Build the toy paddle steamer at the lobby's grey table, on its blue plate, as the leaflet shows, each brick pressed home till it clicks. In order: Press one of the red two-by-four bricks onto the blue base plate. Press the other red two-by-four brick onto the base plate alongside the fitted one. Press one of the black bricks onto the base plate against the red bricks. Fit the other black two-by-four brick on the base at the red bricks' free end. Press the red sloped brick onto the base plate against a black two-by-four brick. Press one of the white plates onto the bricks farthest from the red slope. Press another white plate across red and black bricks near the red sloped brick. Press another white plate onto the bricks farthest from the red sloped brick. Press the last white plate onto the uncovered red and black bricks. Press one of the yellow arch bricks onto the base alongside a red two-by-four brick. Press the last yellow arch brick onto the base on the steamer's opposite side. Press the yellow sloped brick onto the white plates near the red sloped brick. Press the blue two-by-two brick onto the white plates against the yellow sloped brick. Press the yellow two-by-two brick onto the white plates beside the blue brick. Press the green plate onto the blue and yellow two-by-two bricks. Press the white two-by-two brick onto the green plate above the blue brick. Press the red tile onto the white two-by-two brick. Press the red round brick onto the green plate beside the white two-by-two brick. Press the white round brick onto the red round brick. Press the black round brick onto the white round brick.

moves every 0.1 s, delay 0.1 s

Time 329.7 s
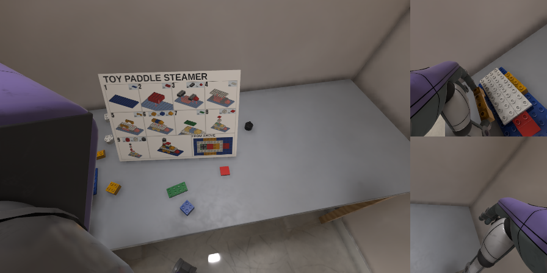C555 R593499300500600500550500587096t515488623i521606624m504606625r487607622e608499227 L387630294500600500598500521039t516490616i516417618m506455563r490457556e420589224 E530555

L489516496501495500500
L497510499
hold
hold
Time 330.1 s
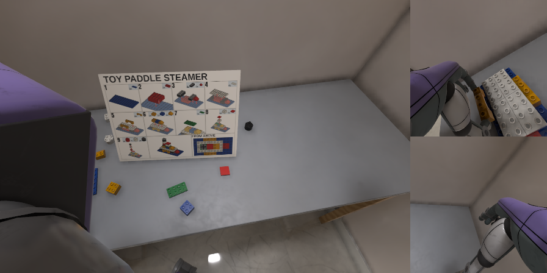C555 R593500300500600500550500587096t515488623i521606624m504606625r487607622e608499227 L382635292500600501596500528039t516490616i516417618m506455563r490457556e421589225 E530555

hold
L501507500500500501500
L502514499501500502500
L501517500501500502500
L500516500e496498499
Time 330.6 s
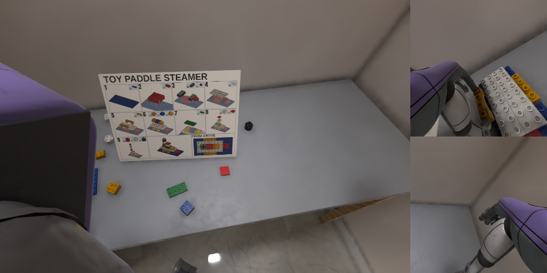C555 R593500300500600500550500587096t515488623i521606624m504606625r487607622e608499227 L382638292498600501596501527039t516490616i516417618m506455563r490457556e422590224 E530555

L500511501e490495499
L500506501e490495499
L500503501e492495500
L500503500e492495499
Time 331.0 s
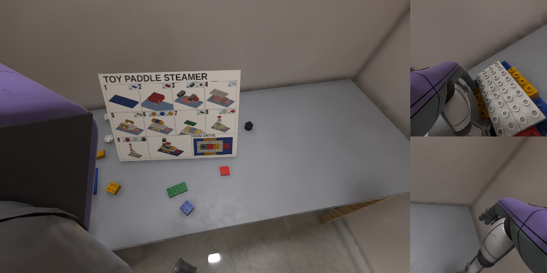C555 R593499300500600500550500587096t515488623i521606624m504606625r487607622e608499227 L382643293497600501596502527039t516490616i516417618m506455563r490457556e420588224 E530555

L500503500e492496500
L500504500e492496500
L500506499e493496500
L500507499e494496500
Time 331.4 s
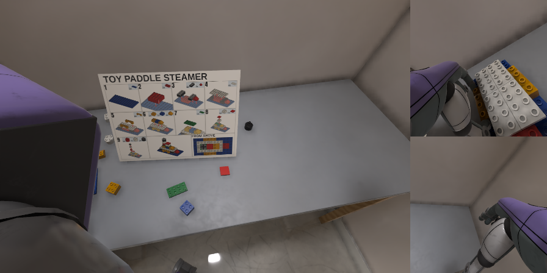C555 R593500300500600500550500587096t515488623i521606624m504606625r487607622e608499227 L382644293497600502596502527039t516490616i515417618m506455563r490457556e416586224 E530555

L500505499499500499500
L500505499
hold
hold
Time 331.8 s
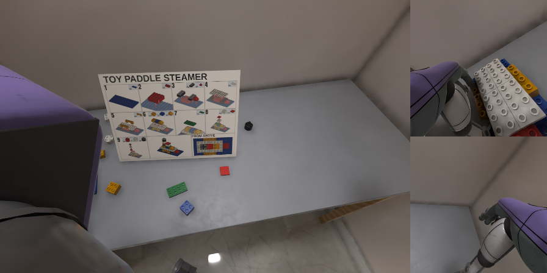C555 R593500300500600500550500587096t515488623i521606624m504606625r487607622e608499227 L382645293498600501596502527039t516490616i516417617m506455563r490457556e414585224 E530555

L500502500t501492500i500508499
L500499501t500499500i500500501
Lt500501502i500499502
L500500501t500501503i500499503
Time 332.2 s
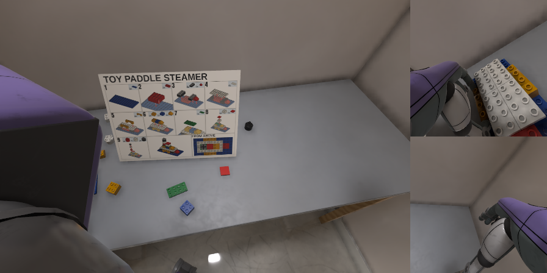C555 R593500300500600500550500587096t515488623i521606624m504606625r487607622e608499227 L382645293498600501596502527041t515491616i515416618m506455563r490457556e414585225 E530555

Lt500502504i500499504
Lt500501505i500498505
L500500500t501503506i501497505
L501500500i501498504
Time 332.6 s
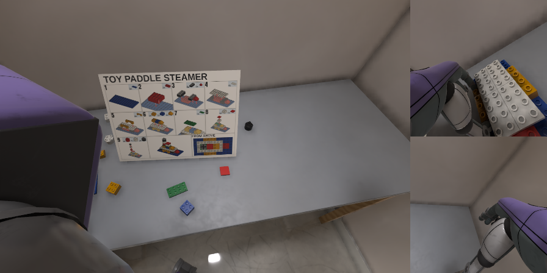C555 R593500300500600500550500587096t515488623i521606624m504606625r487607622e608499227 L382644293498600501596501527042t515492621i515414623m506455563r490457556e414585225 E530555

L501499500
L501496500t500501501
L500489500t502502500m500500502r500501502
L500484499t500502500i499499500m500501506r500501505
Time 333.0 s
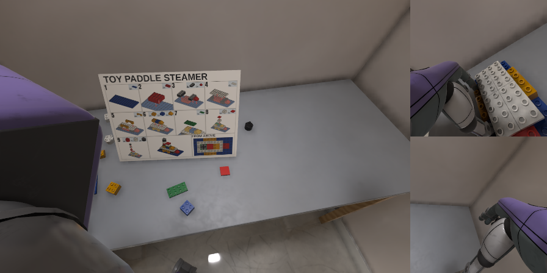C555 R593500300500600500550500587096t515488623i521606624m504606625r487607622e608499227 L382642293499600501596501527045t516494625i516412626m506455563r490457556e414585224 E530555

L500489500i499498500m500500506r500502506
Lt498502500i499498499m500500506r500502506
Lm500500506r500501505
hold
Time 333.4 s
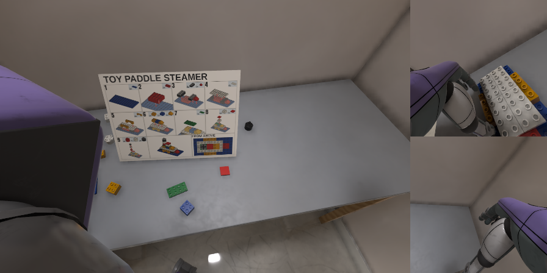C555 R593500300500600500550500587096t515488623i521606624m504606625r487607622e608499227 L382639293498600501596502527048t515496625i515411626m506456570r490460563e413584224 E530555

L500500500500501500500t500499499i500502496r500500502
L500497500501505500500t500495494i500508488m500500501
L500492500501511500500t501489485i501511483r500500501
L501484500500517500500t501490484i501506489e486482484
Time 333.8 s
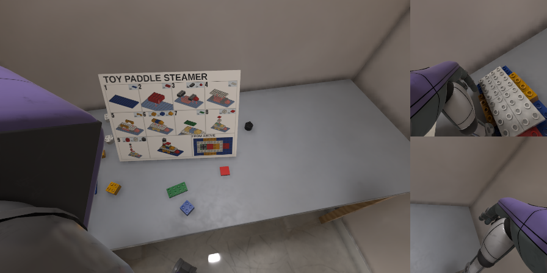C555 R593500300500600500550500587096t515488623i521606624m504606625r487607622e608499227 L382638293498600502597501522041t515493622i515417617m506456574r490460566e413584223 E530555

L502478503500522500500t500497491i501503494e481475482
L503475507500527500500t499500498i500499500
L504475509500529500500t499498500i500503499m500500499r500500499
L505477512499531500500t500499498i500501499m500500501r500499500
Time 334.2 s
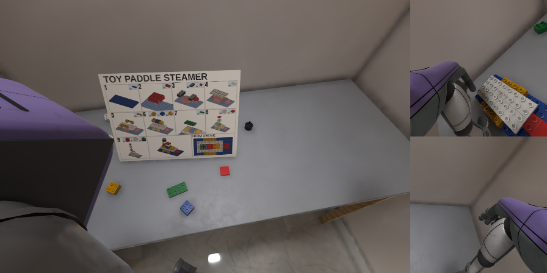C555 R593499300500600500550500587096t515488623i521606624m504606625r487607622e608499227 L383628295498600502599502487032t515486610i516422609m506456574r490460566e406574216 E530555

L506479515500531500500t500498500i500502499m500501500r500500499
L508484517500531499500t501493497i501506497m500500498r500500498e480469496
L508487518500530499500t501499499i500499500m499500500r500501500e478467500
L508490519500530500500m500500501r500500501e479469505
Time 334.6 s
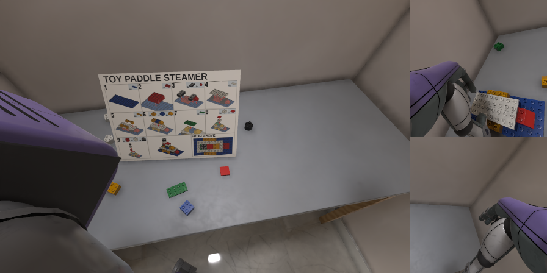C555 R593499300500600500550500587096t515488623i521606624m504606625r487607622e608499227 L386620302500600501583501444024t516481608i517427607m506457573r490460564e397561212 E530555

L508492520500531500500t500503500e481472508
L509496519500530499500e488484508
L509497520500530500500e492493508
L508498520501530500500e493497510
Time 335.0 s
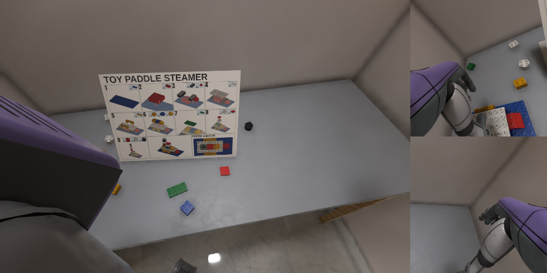C555 R593500300500600500550500587096t515488623i521606624m504606625r487607622e608499227 L390617310500600501549500413028t516483607i516423608m506457575r490460566e390550216 E530555

L508499520501530500500e492497513
L508501520500530500500e489496518
L509503520500530500500e489497522
L508505520500531501500e490500526
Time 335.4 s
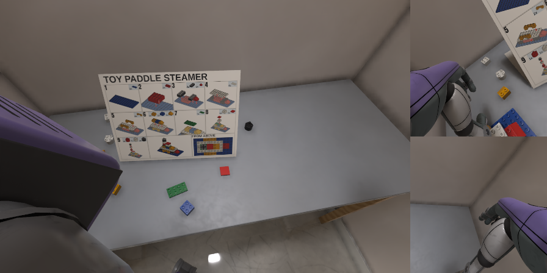C555 R593500300500600500550500587096t515488623i521606624m504606625r487607622e608499227 L394617319501600501506501400029t516483607i516423608m506457575r490460566e386548222 E530555

L508505520500530501500e492504527
L509509520500531500500e492504532
L509512519500531500500e493504535
L508515517500531500500
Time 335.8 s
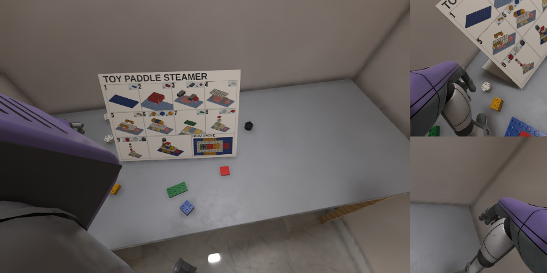C555 R593499300500600500550500587096t515488623i521606624m504606625r487607622e608499227 L398620328500600500461501408029t516483607i516423608m506457575r490460566e382549234 E530555

L507519515500531500500
L506521513500530500500
L505525511500531501500
L503525508501527501500
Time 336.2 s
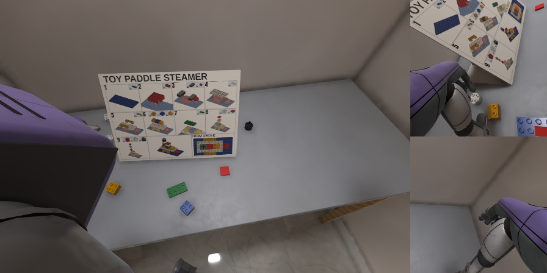C555 R593499300500600500550500587096t515488623i521606624m504606625r487607622e608499227 L400629334501600500424500435029t516483607i516423608m506457575r490460566e382554250 E530555

L502523505501523501500
L501519502500517501500
L500514501500511500500
L500508500500505500500
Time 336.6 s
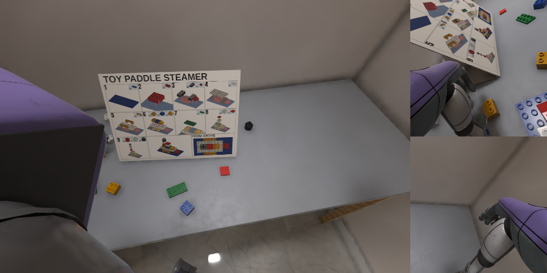C555 R593499300500600500550500587096t515488623i521606624m504606625r487607622e608499227 L401637336500600501409500459029t516483607i516423608m506457575r490460566e385560262 E530555

hold
hold
hold
L500514500t501494499i501505500
L500526500
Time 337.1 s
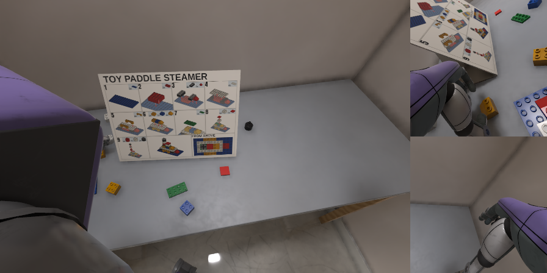C555 R593499300500600500550500587096t515488623i521606624m504606625r487607622e608499227 L401639336500600500407500463029t516483607i516423608m506457575r490460566e386561264 E530555

L500523500i501505500
L500513500i500505500
L500505500500501501500i500505500
Lt500499500i500505500
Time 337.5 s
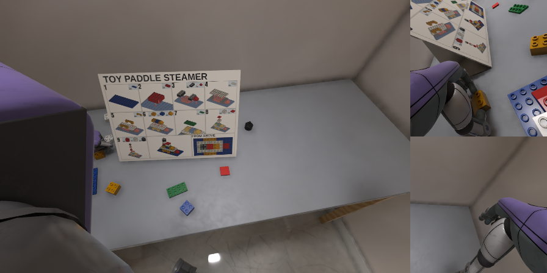C555 R593499300500600500550500587096t515488623i521606624m504606625r487607622e608499227 L401648336500600500407500463020t517477606i517429608m506457575r490460566e390566267 E530555

L500500500t500497500i501505500
Lt500499500i500501500
Lt500497499i501504498m500500499r500500499
Lt500493497i501507496m500500497r500500497
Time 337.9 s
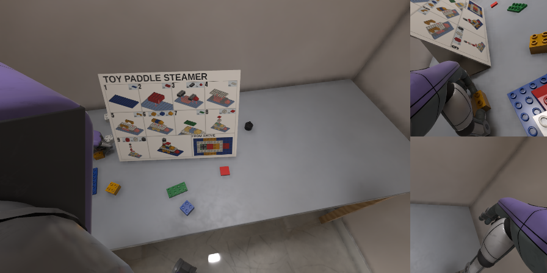C555 R593499300500600500550500587096t515488623i521606624m504606625r487607622e608499227 L401648336499600500407500464017t517477607i517433608m506457575r490460566e390566267 E530555

Lt501490497i502510495
Lm500500497r500500497
Lt501489497i502512495m500500497r500500497
Lm500500497
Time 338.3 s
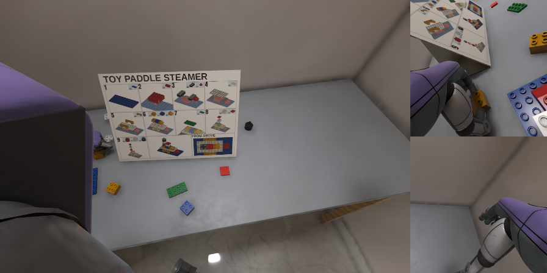C555 R593499300500600500550500587096t515488623i521606624m504606625r487607622e608499227 L401648336499600500407500464015t517475606i518433608m506457571r490460563e390566267 E530555

L500499500m500500497r500500497
L500491499500502500500
L499483498500506500500t500489496m500500497r500499497e492487501
L497479495500514500500
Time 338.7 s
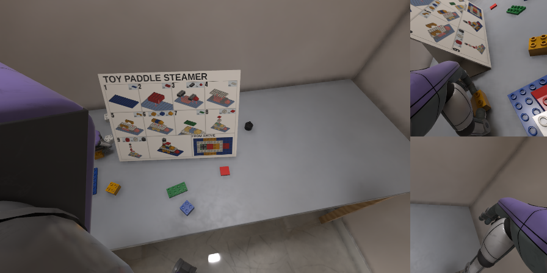C555 R593499300500600500550500587096t515488623i521606624m504606625r487607622e608499227 L401646335499600500406499466015t518475607i517433608m506457568r490460559e389565267 E530555

L495480489499522500500m500500497r500499498
L493484484499528500500
L491487482499531500500
L491490480499532500500m500499498r500499499
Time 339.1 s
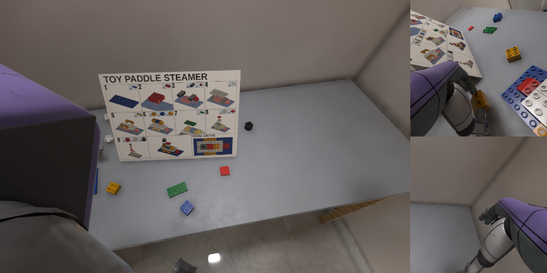C555 R593500300500600500550500587096t515488623i521606624m504606625r487607622e608499227 L399638330499600501400499500015t517475607i517433608m506457564r490458557e386559269 E530555

L491493480499532500500
L491494481499532500500
L490495480499532500500e497488507
L490496480500532500500e495485506
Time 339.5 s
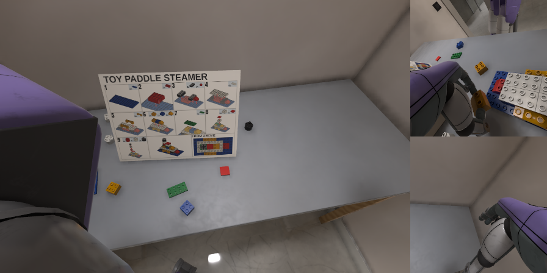C555 R593500300500600500550500587096t515488623i521606624m504606625r487607622e608499227 L395635322499600500412499547016t517475607i517433608m506456563r490457556e385555273 E530555

L490497479499532500500
L490498478499532500500
L490499478500531500500
L490501478500529500500
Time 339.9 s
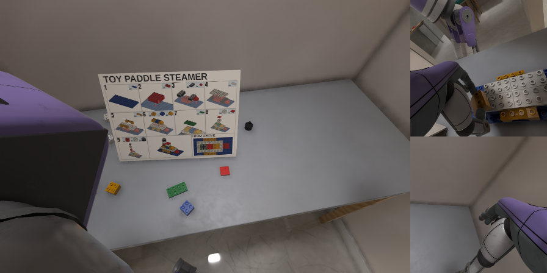C555 R593499300500600500550500587096t515488623i521606624m504606625r487607622e608499227 L390633312500600500443500582016t517475607i517433608m506456563r490457556e383549274 E530555

L491504481499523500500
L495509488499515500500
L497511494500509501500
L499507499
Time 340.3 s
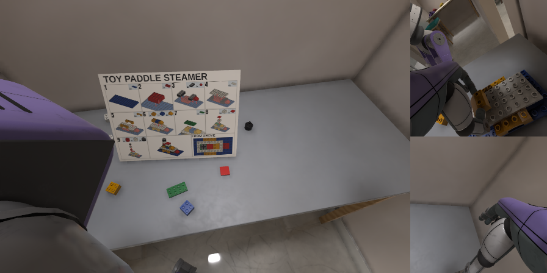C555 R593499300500600500550500587096t515488623i521606624m504606625r487607622e608499227 L387636306500600500471500596016t517475607i517433608m506456563r490457556e382547272 E530555

L500502500500501500500
hold
L500500500
L500501500
L501503500501500500500
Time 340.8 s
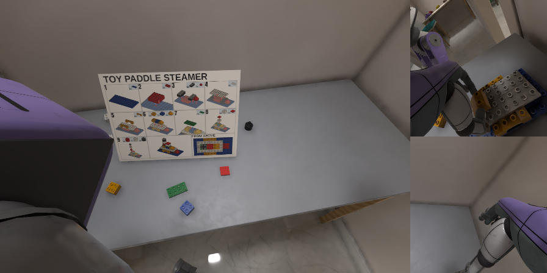C555 R593499300500600500550500587096t515488623i521606624m504606625r487607622e608499227 L387637305499600500473500596016t517475607i517433608m506456563r490457556e382547272 E530555

L502505500502501500500
L501504500502501500500
L500502500
L500502500
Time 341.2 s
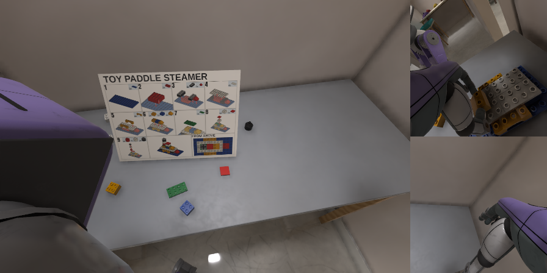C555 R593499300500600500550500587096t515488623i521606624m504606625r487607622e608499227 L387639305499600502474498597016t517475607i517433608m506456563r490457556e382548272 E530555

L500503500
L500504500
L500505499
L500507499
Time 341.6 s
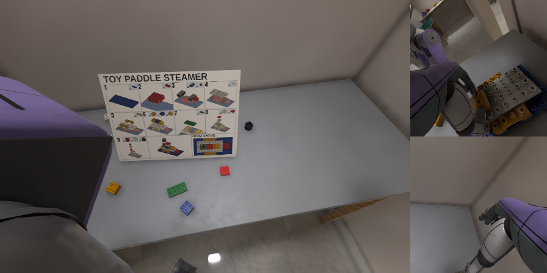C555 R593499300500600500550500587096t515488623i521606624m504606625r487607622e608499227 L387640306499600502474498597016t517475607i517433608m506456563r490457556e382548272 E530555

L499508499
L499506499
hold
hold
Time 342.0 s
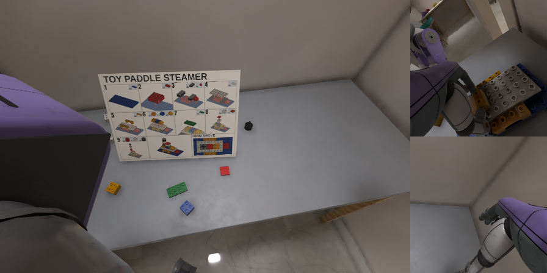C555 R593500300500600500550500587096t515488623i521606624m504606625r487607622e608499227 L387641306499600502474498597016t517475606i517433607m506456563r490457556e382549272 E530555

L500502500t500495498i501506498
L500500501t500500501i500501500
L500499501t500501500i500499500
Lt500502500i500498500
Lt500503500i500498500
L501499501t500504500i500498500
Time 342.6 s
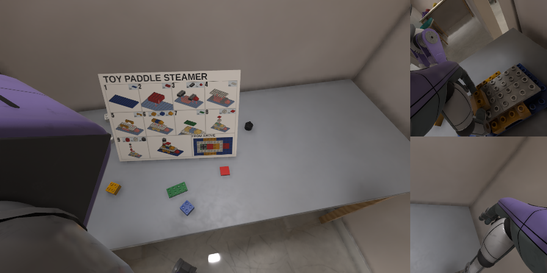C555 R593499300500600500550500587096t515488623i521606624m504606625r487607622e608499227 L387640306500600502474498597018t517476607i517431608m506456563r490457556e383549272 E530555

L503490500500499500500t498507500i499492500m500501504r500501504
L507481499500498500500m500501506r500501505
L524481495500496500500t499503500m500499507r500501505e495491493
L542486492500494500500t500501500m500500506r500501505e497496493
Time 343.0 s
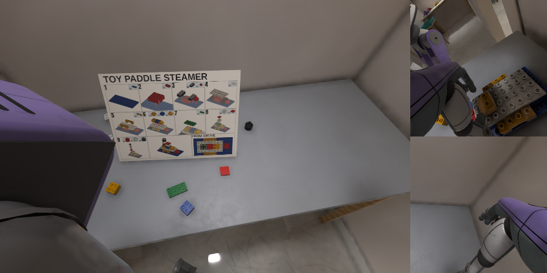C555 R593499300500600500550500587096t515488623i521606624m504606625r487607622e608499227 L390635306499600502472497596028t516483607i516423608m506457567r490458560e381547271 E530555

L556494490500492499500m500500505r500501505e500504495
L562501489499490499500m500501504e503510499
L565504489499488499500e505512504
L567505489500487499500r500500501
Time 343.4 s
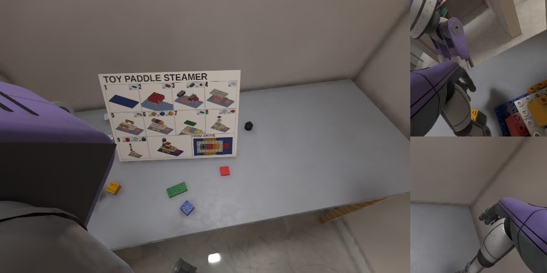C555 R593500300500600500550500587096t515488623i521606624m504606625r487607622e608499227 L414634301499600502460498592029t516484607i516422608m506457574r490460565e381547269 E530555

L566506488500487499500
L566506488499487499500
L566506489499487498500
L566506489500487498500
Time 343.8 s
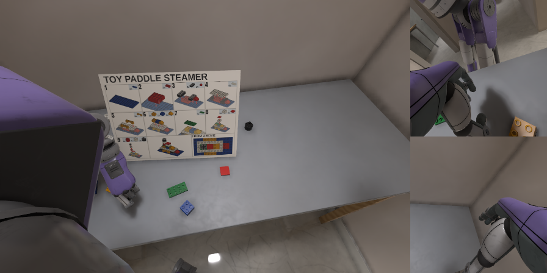C555 R593500300500600500550500587096t515488623i521606624m504606625r487607622e608499227 L442636296498600501443498582029t516484607i516422608m506457574r490460566e385555272 E530555

L567507489500487499500
L564506490500489499500e529542499
L559505490500491499500e531540497
L548504491500493499500
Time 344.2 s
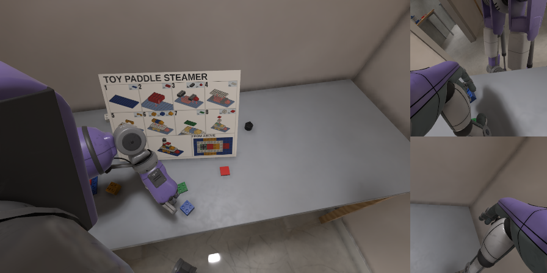C555 R593500300500600500550500587096t515488623i521606624m504606625r487607622e608499227 L470639291499600501430499571029t516484607i516422608m506457574r490460566e395571273 E530555

L534503494500496499500
L523502496500497499500
L512501499
hold
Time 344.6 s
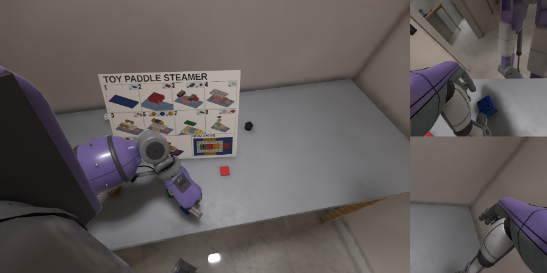C555 R593499300500600500550500587096t515488623i521606624m504606625r487607622e608499227 L484640289499600500426499567029t516484607i516422608m506457574r490460566e405581272 E530555

L500500500
hold
L499502500t500498500i500503500
L499513499t500495500i500505500
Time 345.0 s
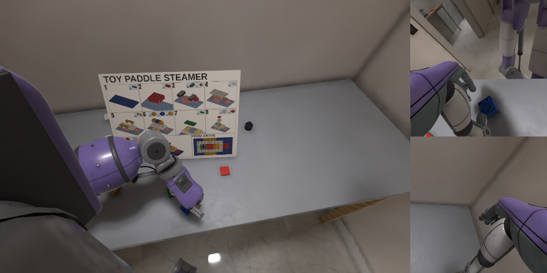C555 R593500300500600500550500587096t515488623i521606624m504606625r487607622e608499227 L484640289500600500425500567029t516484607i516422608m506457574r490460566e406582272 E530555

L499524498
L499522498t501496500i501505500
L500512500i501505500
L500505500500501500500t501498500i501505500
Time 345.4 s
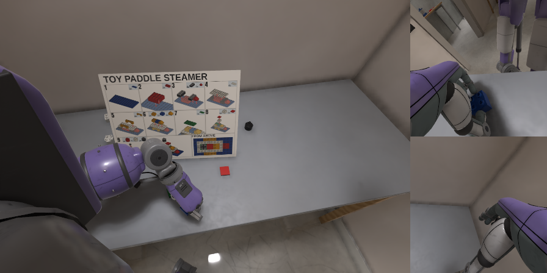C555 R593500300500600500550500587096t515488623i521606624m504606625r487607622e608499227 L484648288500600500426500567021t516478607i517429608m506457574r490460566e407583271 E530555

L500502500i500505500
Lt500497500i500505500
Lt500501500i500501500
Lt500496498i501503498m500500499r500500499
Lt500492497i501507496m500500497r500500497
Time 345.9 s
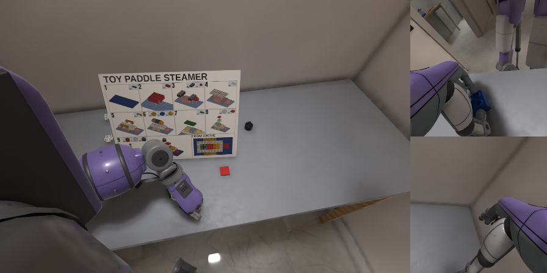C555 R593500300500600500550500587096t515488623i521606624m504606625r487607622e608499227 L484649288500600500426500567017t517477607i517433608m506457574r490460566e408584271 E530555

Lt501489496i502509495
Li502510496m500500497r500500497
Lt501489497i502512496m500500497r500500497
Lm500500497
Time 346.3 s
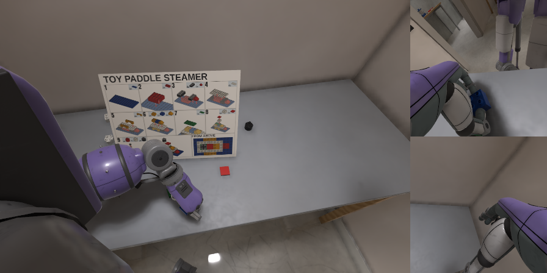C555 R593500300500600500550500587096t515488623i521606624m504606625r487607622e608499227 L484649288500600500426500567015t517475606i518433607m506457571r490460563e408584271 E530555

L500498500m500500497r500500497
L499489500500498500500
L495479501500494500500m500500497r500499497
L482473503500486499500e475482488
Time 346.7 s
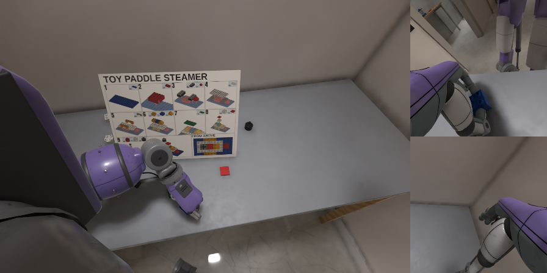C555 R593500300500600500550500587096t515488623i521606624m504606625r487607622e608499227 L484647288500600500425500566015t518475607i517433608m506457567r490459559e407583271 E530555

L469472504500479499500t500489495i502512494m500500497r500499498e464471478
L458478505500473500500e460463468
L454485506500470500500m500499498r500499499e466463458
L453491507500469500500e476469450
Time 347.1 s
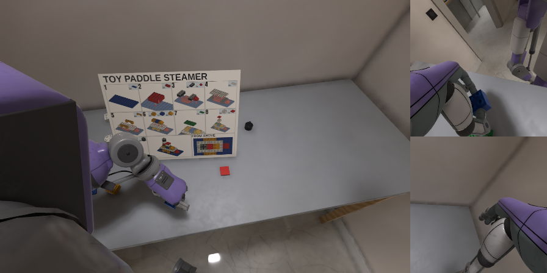C555 R593499300500600500550500587096t515488623i521606624m504606625r487607622e608499227 L472635290501600500409500542015t518475607i517433608m506457564r490458557e393571262 E530555

L454494507500468500500
L454496507500467500500
L455498506500468501500
L456499506500468501500
